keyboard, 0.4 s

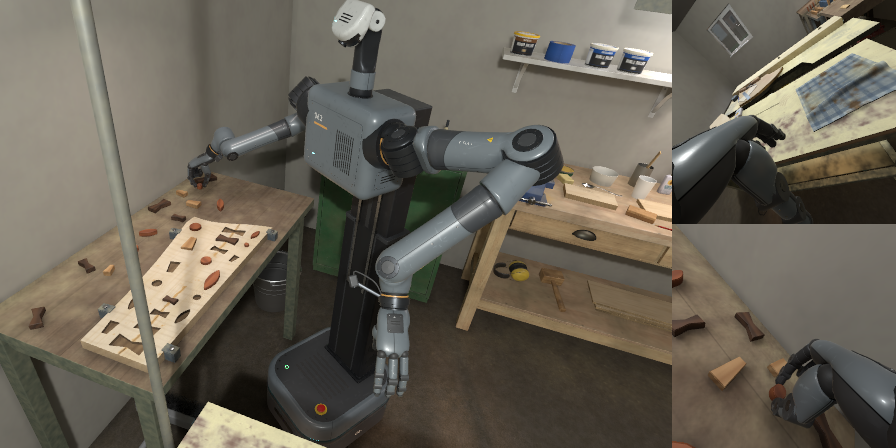R -458 826 1491, 0 100 -1, -100 0 2, 7, tips 16 29 123, 25 62 124, 6 44 66, -13 41 59. L 174 740 596, 0 100 0, -4 0 100, 96, tips 17 13 122, 29 -106 123, 6 -107 125, -18 -107 121. Base. Camera 1725, 6 54 84, 99 -11 0

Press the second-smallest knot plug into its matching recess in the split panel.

R> d22 r11 s85 x7 middle 0 1 -1 ring 0 1 -1
